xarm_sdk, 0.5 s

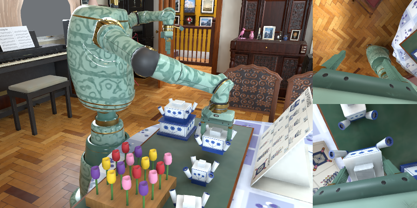R 474 -437 102, 0 -1 -100, -88 48 0, 84. L 347 340 317, 0 0 -100, 1 -100 0, 110. Base. Camera 219 -1314 568, 3 94 -34, 100 -3 1
right.set_servo_cartesian([473.9, -436.9, 101.8, -180.0, -0.6, -118.9])
right.set_gripper_position(648)
left.set_servo_cartesian([346.8, 339.5, 317.0, 180.0, 0.2, 0.5])
left.set_gripper_position(850)
base.move(0.0, 0.0, 0.0)

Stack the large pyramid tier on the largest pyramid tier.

right.set_servo_cartesian([447.9, -342.9, 182.2, -180.3, -1.3, -118.0])
right.set_gripper_position(571)
left.set_servo_cartesian([346.8, 340.0, 316.8, 180.0, 0.1, 0.5])
